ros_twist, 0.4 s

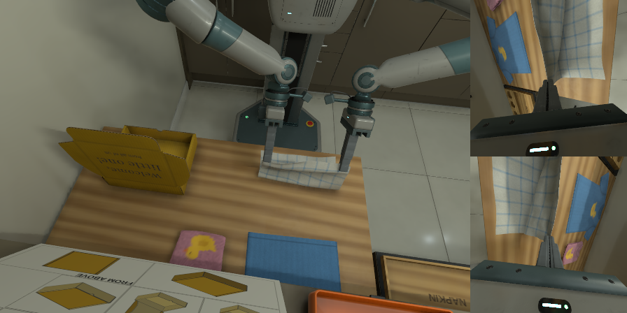R 606 -89 125, 57 -1 -82, 82 0 57, 0. L 606 141 123, 57 0 -82, -82 1 -57, 2. Base. Camera 1050 -135 835, -52 -6 -85, -13 99 1

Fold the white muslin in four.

right_twist: {linear: {x: 0.033, y: 0.001, z: -0.034}, angular: {x: 0.01, y: -0.04, z: 0.00}}
right_gripper: {position: 0.000}
left_twist: {linear: {x: 0.033, y: 0.001, z: -0.035}, angular: {x: 0.00, y: -0.02, z: 0.00}}
left_gripper: {position: 0.000}
cmd_vel: {linear: {x: 0.000, y: 0.000}, angular: {z: 0.000}}
